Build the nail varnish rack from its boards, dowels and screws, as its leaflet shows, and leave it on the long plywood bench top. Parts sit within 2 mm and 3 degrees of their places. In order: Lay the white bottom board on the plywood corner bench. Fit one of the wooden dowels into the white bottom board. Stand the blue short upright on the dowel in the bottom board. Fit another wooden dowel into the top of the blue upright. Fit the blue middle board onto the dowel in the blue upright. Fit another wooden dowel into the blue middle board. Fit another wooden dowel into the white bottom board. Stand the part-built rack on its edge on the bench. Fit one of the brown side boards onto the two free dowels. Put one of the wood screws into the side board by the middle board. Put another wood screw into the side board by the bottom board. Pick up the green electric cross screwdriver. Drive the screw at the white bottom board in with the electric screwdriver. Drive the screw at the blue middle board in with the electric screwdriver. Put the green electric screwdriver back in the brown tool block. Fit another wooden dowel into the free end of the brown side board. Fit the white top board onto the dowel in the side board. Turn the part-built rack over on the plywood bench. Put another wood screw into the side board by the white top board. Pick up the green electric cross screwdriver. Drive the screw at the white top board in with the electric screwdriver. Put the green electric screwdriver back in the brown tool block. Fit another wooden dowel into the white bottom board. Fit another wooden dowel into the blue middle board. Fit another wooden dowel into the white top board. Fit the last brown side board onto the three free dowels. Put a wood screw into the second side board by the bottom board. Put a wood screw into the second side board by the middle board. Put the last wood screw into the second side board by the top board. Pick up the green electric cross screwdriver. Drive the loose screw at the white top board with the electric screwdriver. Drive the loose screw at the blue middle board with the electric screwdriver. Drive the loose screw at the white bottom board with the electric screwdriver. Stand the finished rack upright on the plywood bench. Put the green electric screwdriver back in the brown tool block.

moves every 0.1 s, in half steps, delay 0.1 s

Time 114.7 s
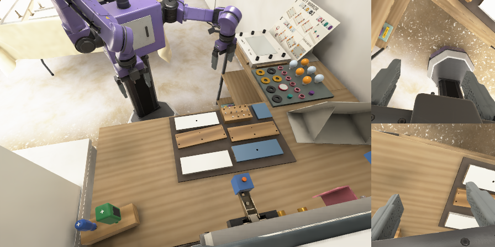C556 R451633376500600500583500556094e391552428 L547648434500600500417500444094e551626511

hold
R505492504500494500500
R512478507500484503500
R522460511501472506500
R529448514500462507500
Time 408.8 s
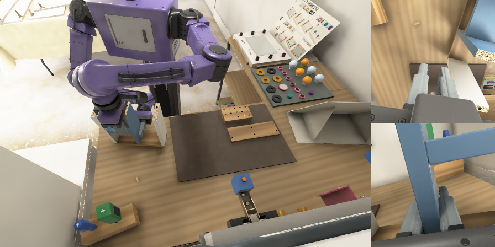C556 R444678347492500400400500508020e370652417 L450626323500600500502500600019e523590361

hold
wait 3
L499498504
hold
hold
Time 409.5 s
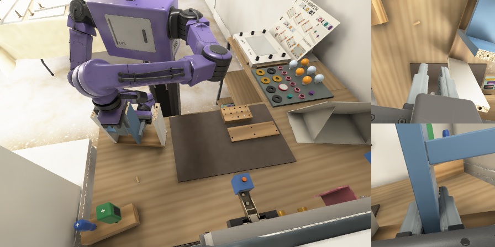C556 R444678347492500400400500508020e370652417 L450626323500600500502500600019e523590361

hold
R496504512497500500500 L498518493500510500500
R492510524494500501500 L495542486500520500500
R488518536492500501500 L492570477500532500500
R487518538492500501500 L490588470500542500497
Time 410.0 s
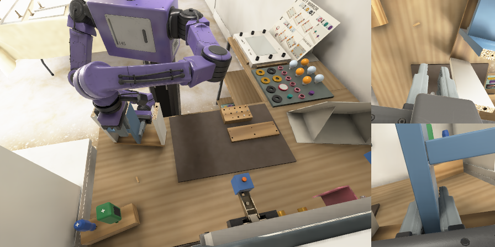C556 R443679349492499400400501508020e369652418 L450628322500600500507500600019e523591361

R487520538492500501500 L487610460500558500500
R489516532493500502500 L485624454498570499500
R492510521 L483630450498578499500
R496504512 L483630452497582500500
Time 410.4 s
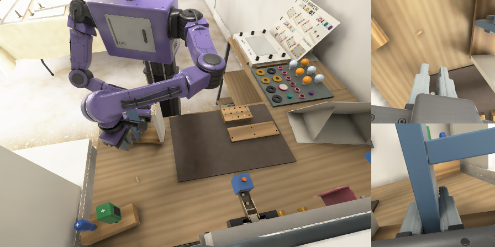C556 R441683355492494401400501508020e368654421 L448645316500600501536499593016e519598360

L485634454499580502500
L488640459499576502500
L491638468499560502500
L494626478497542500500
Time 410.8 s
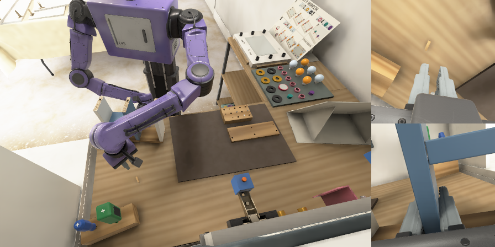C556 R440684356492494401400500508020e368654422 L445668308500600501574499567016e511606359

L496602489497524500500
L498578496
L499546502
hold
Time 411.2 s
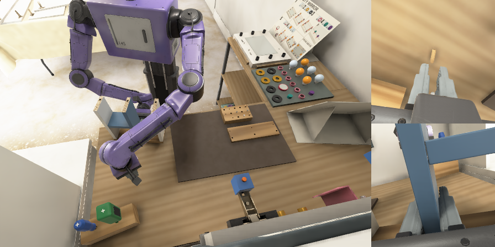C556 R440684356492494401400500508020e368654422 L445687305500600501586500552016e505615361

hold
hold
hold
L500522500
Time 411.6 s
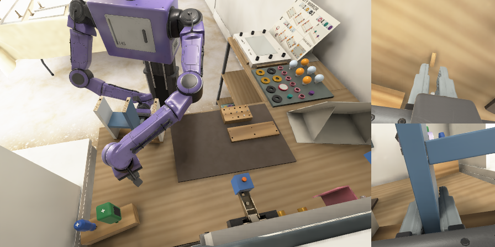C556 R440683356492494401400500508020e368654422 L445690305500600500586500552016e505616361

L500544500
L502558501
L502552501
L502544501
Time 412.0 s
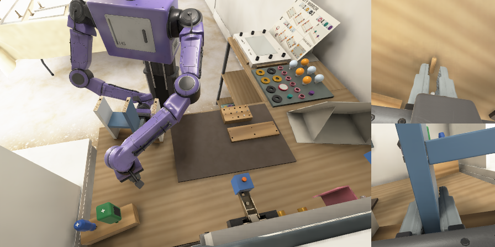C556 R440683356492494401400500508020e368654422 L445697305500600500586500552016e502619362

L500534500
L500520500
hold
hold
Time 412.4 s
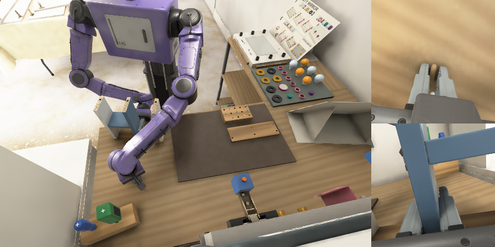C556 R440683356492494401400500508020e368654422 L445702305500600500586500552016e500622363

hold
L502500501500500500485
hold
hold
hold
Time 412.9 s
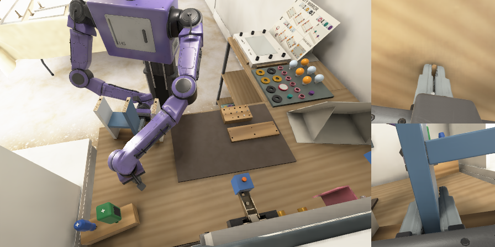C556 R440683356492494401400500508020e368654422 L445703305500600500586500552007e500622363

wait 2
L502482501500496500500
L505468504500488500500e521494496
L513466502500474500500
L522480507500458500500
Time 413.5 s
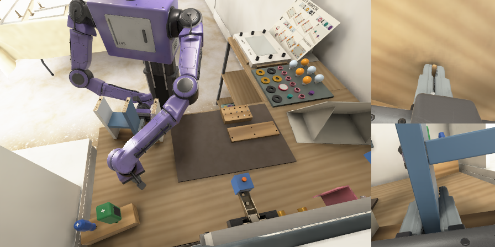C556 R440684356492494401400500508020e368654422 L445700305500600500584500555007e501621363

L530492507500446500500
L532498507500442500500
L532498507500440500500
L532498507500440500500
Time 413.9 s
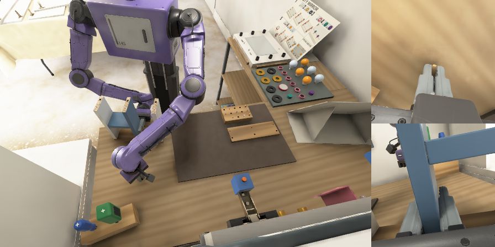C556 R440683356492494401400500508020e368654422 L450698306500600500564500577007e507622363

L531498508500440500500
L531500508500440500500
L532500507500442500500
L529500504500446500500
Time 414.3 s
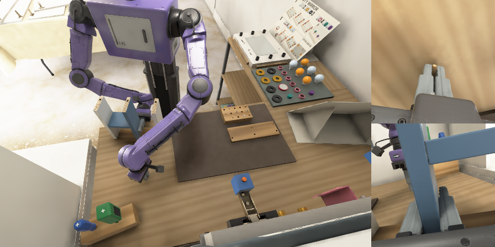C556 R440683356492494401400500508020e368654422 L455698307500600500533500594007e513622364

L521506506500458500500
L515514504500470500500
L508522503
L503524502
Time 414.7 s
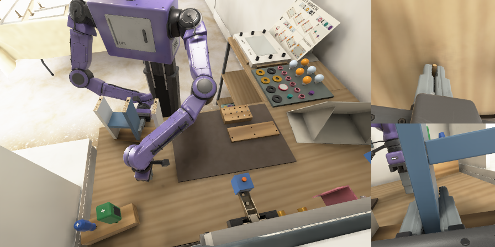C556 R440683356492494401400500508020e368654422 L459700308500600500509500600007e517624365

L500518503
hold
hold
hold
R505496484 L500500500500500500510
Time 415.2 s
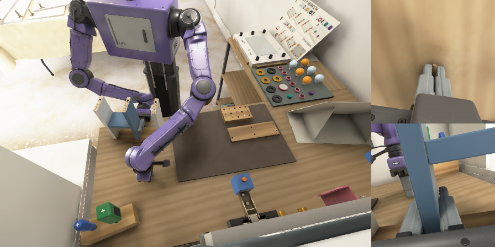C556 R440683356492494401400500508020e368654422 L459702308500600500508500600007e517625365

R510498467
R515496454
R515498454e522494484 L500496500
R513500462 L500478503
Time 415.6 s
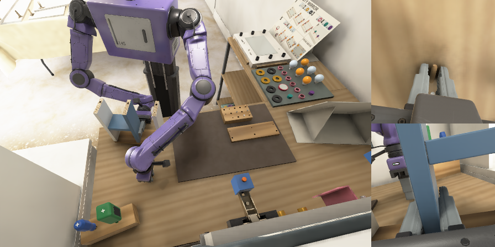C556 R441684352491493401400500509020e370654420 L459703308500600500508500600017e516625365

R508506473 L500456503
R505510486 L500440503502500511500
R502512494 L500438503504500525500
L502444501505500544500
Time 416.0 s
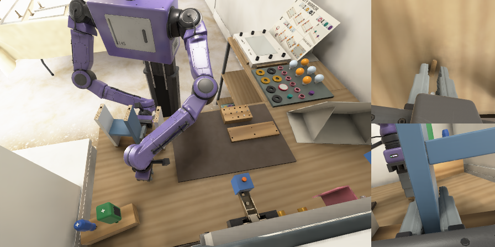C556 R443685346491493401400500509020e373653418 L459697308499600500508500600017e519623365

R502504501 L502450501506500559500
L502456501506500569500
L501458498506500572500e569538544
L501464498506500569500
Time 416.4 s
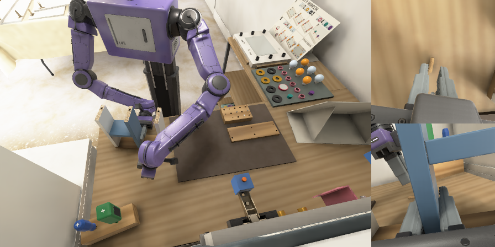C556 R443686346492493401400500509020e374653418 L459688308470595503508500600017e531624369

L501470498507500565500
L503484500504500551500
L503498500504498538500
L503520500502500521500e504512511
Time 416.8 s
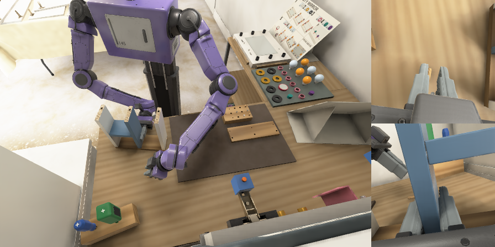C556 R443686346492493401400500508020e374653418 L459683308437577505508500600017e539630375

L500532500e498508503
L500530500500500503500e496502499
hold
hold
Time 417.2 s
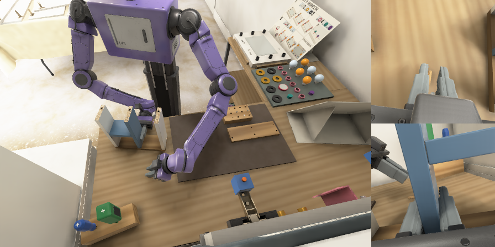C556 R443686346491493401400500509020e374653418 L459687308430571506508500600017e539632377

hold
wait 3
L500500497
hold
hold
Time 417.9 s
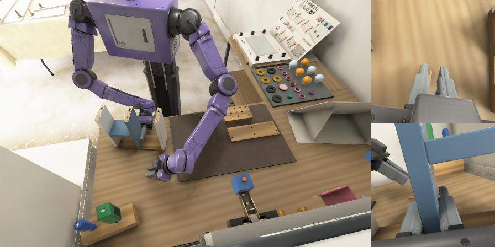C556 R443686346491493401400500509020e374653418 L459688308430571506508500600017e539632377

L501500498
hold
hold
L500524500
L500546500500502500500
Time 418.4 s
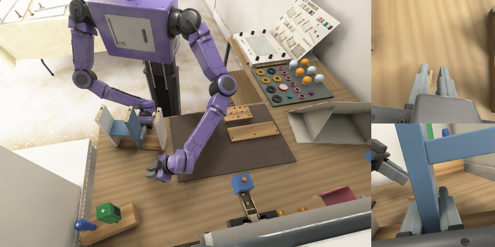C556 R443686346491493401400500509020e374653418 L460688308430571506508500600017e538632376

L499560502
L500554500
L500544500500502500500
L500534500
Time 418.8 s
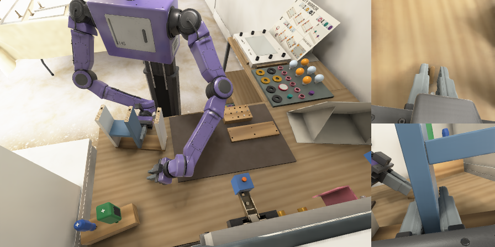C556 R443686346491493401400500509020e374653418 L459696308430571506509500600017e535635376

L500522500
hold
hold
hold
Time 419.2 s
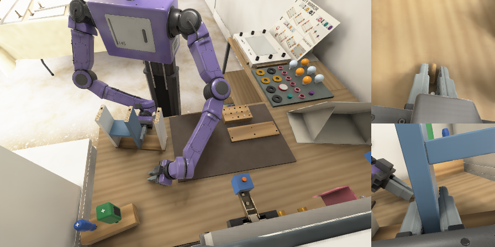C556 R443686346491493401400500509020e374653418 L459700308430571507510500600017e533636376

L500500500500500500484
hold
hold
hold
hold
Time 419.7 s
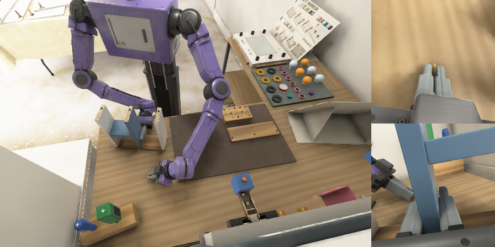C556 R443686346491493401400500509020e374653418 L459700308430571507510500600007e533636376

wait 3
L500476500
L500450500
L499422502497502500500
L496410505493508502500
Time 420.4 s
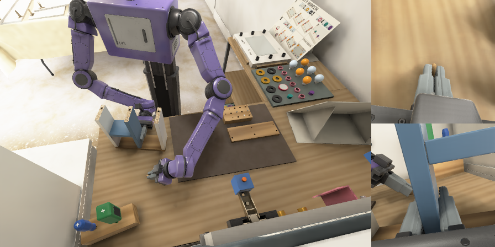C556 R443686346491493401400500509020e374653418 L459695308430571507510500600007e534635376

L482396514479522504500
L469388524464538505500
L459394532451552506500
L456406535445558506500
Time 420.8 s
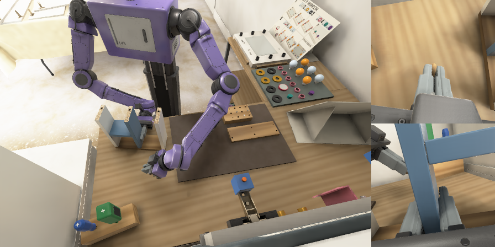C556 R443686346491493401400500509020e374653418 L456678310430571506523514596007e540630376

L456420535445558506500e508484496
L456426535444558508500
L456432535444558508500
L458434533442558507500
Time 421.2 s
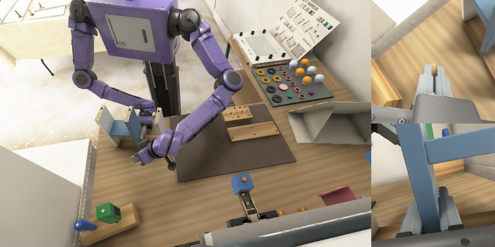C556 R443686346491493401400500509020e374653418 L449664316430571507552544574007e543626375

L459438534442558507500
L461440536442558507500
L461442538442558507500
L461442538442558507500
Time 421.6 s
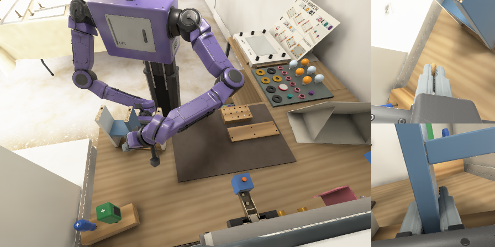C556 R443686346491493401400500509020e374653418 L442654322430571507568565534007e543623374

L463442540442558507500
L463442540442558507500
L465442544442558507500
L464444545442558507500
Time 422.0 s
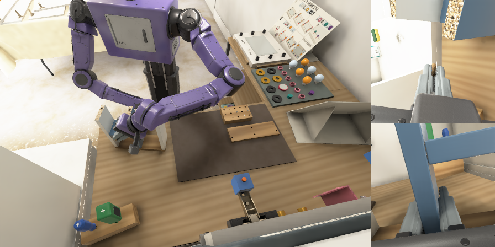C556 R443686346491493401400500509020e374653418 L435644329430571507569571486007e542619372

L465444546442558507500e490486490
L466444549444558505500
L466444552444558505500
L465448556444558505500
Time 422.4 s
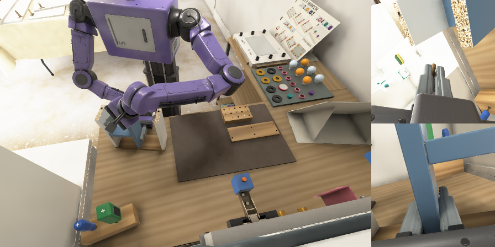C556 R443686346491493401400500509020e374653418 L429634337430571507555560442007e541616370

L467450558442558507500
L467452560442558507500
L468458563444558505500
L467466565445556506500
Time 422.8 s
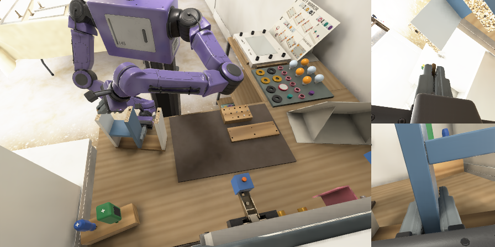C556 R443686346491493401400500509020e374653418 L423626346430571507528536411007e538613368

L471480563451552506500
L474496555456546505500
L480520543468536503500
L484542531476524502500e496522502
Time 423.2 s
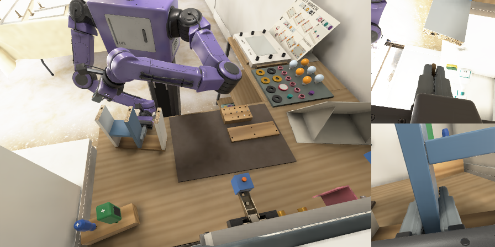C556 R443686346491493401400500509020e374653418 L418623357430571507499508400007e536610366

L492558517489514502500
L497558508494506501500
L500542503
hold
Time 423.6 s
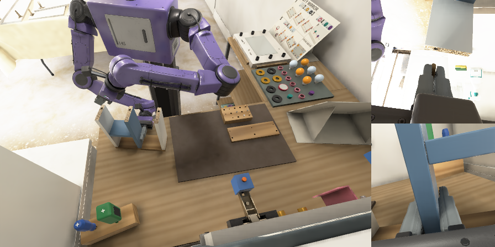C556 R443686346491493401400500509020e374654418 L417631360430571508490501401007e535614367

hold
hold
hold
L501512498
L500524497
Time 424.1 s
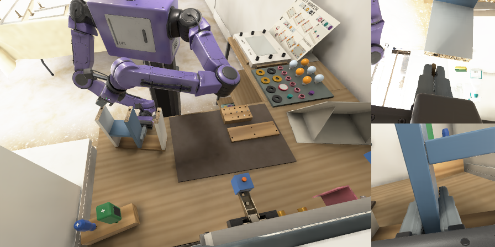C556 R443686346491493401400500509020e374653418 L417633360430571507490500401007e536615367

L501532498
L500528500
L500518500
hold
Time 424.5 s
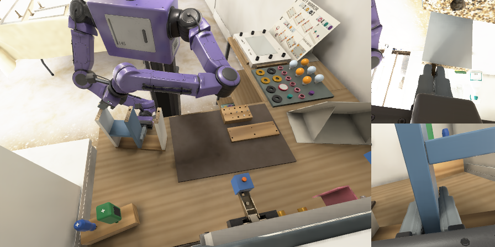C556 R443686346491493401400500509020e374654418 L417638360430571507490501400007e536616368

hold
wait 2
L500502500500500500512
hold
hold
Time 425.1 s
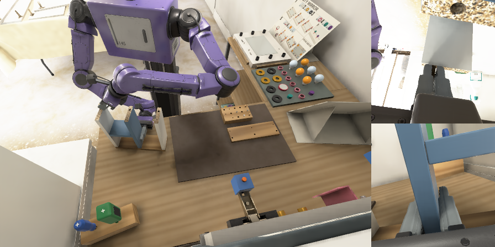C556 R443686346491493401400500509020e374653418 L417638360430571507490501400008e536617368

hold
L500496500498500499500
L500484500498500496500
L500470500498500489500
L498468499498500476500
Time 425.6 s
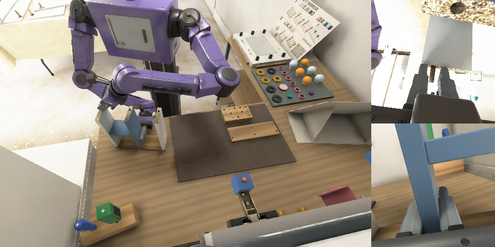C556 R443686346491493401400500509020e374654418 L417638360430571507490500400019e536616368

L496476499496498462500
L496488499494498445500
L494498501491500431500
L496502499490500423500
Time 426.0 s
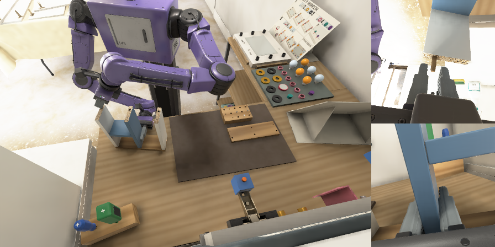C556 R443686346491493401400500509020e374654418 L416634360445583506491500400019e528607363

L496502499491500421500
L498500499493498432500
L500498503494498445500
L502500514495500466500
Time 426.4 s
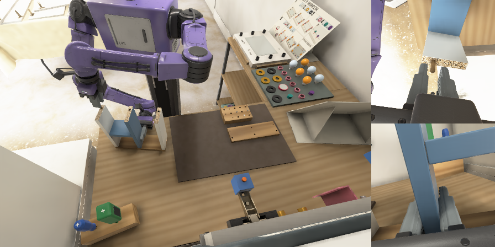C556 R443686346491493401400500509020e374654418 L415634360485599502490500400019e507588359

L504502525
L503512522
L504522515
L502532504e504524495
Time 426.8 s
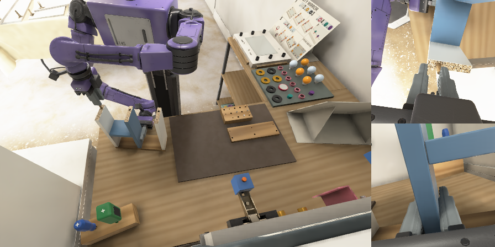C556 R443686346491493401400500509020e374654418 L415634363500600500490500400019e499583361

L502536501e501526496
L502540501e501528496
L502540501
L502534501
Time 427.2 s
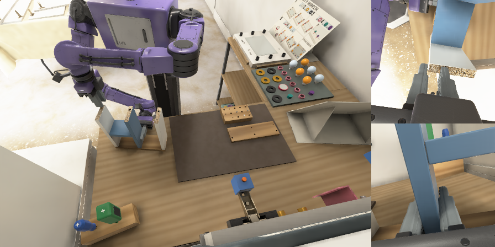C556 R443686346491493401400500509020e374654418 L415638363500600499490499400019e499586360

L502528501
hold
hold
L500514500
L502498501
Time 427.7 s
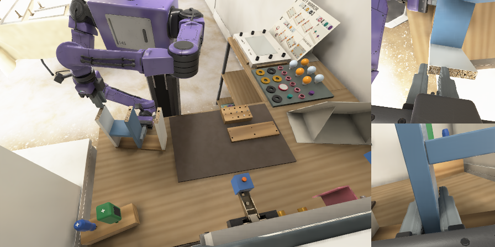C556 R443686346491493401400500509020e374653418 L415639363499600498490497400019e499586360

L502474501
L506452505506496499500
L523438510506486502500
L546446519509472504500
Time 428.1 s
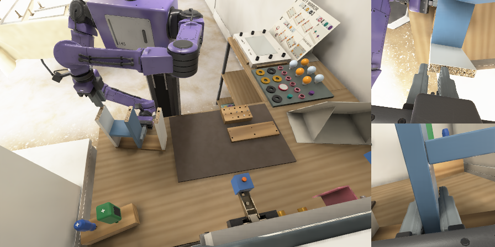C556 R443686346491493401400500509020e374654418 L416636363500600499491499400019e499585360

L572466524511456508500
L592490527516442509500
L607510527520432510500
L615526526521426508500
